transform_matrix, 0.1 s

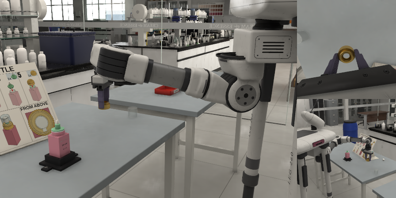R 693 -303 98, 1 0 -100, 17 99 0, 45. Base. Camera 452 892 428, 5 -97 -25, -100 -5 0
matrix: -0.986 0.169 0.009 0.693 0.169 0.986 0.000 -0.303 -0.009 0.001 -1.000 0.098; gripper: 0.045
base: 0.000 0.000 0.000

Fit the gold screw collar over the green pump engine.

matrix: -0.986 0.169 0.010 0.693 0.169 0.986 -0.001 -0.302 -0.010 0.001 -1.000 0.099; gripper: 0.039
base: 0.029 -0.029 0.041
